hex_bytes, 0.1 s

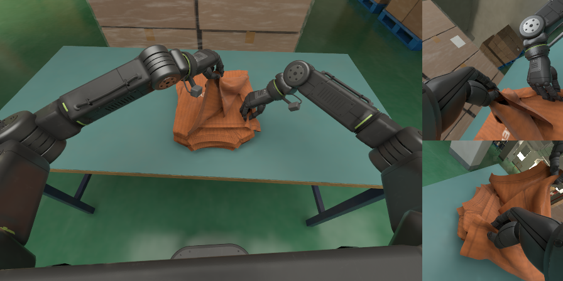R 136 478 427, -4 100 0, -99 -4 10, 0, tips 15 41 100, 18 52 106, 4 51 106, -10 44 102, -23 45 92. L 17 333 463, 34 87 37, -58 50 -64, 0, tips 15 -41 102, 19 -50 107, 5 -44 105, -11 -40 103, -23 -41 92. Base. Head -3 55. Camera 551, 0 82 57, 100 0 0

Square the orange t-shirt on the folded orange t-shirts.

8018027EB7F0801800FFF800800800800800800800800800800800800800800800800800800800800800FFF800800800800800800800800800800800800800800800800800800800800
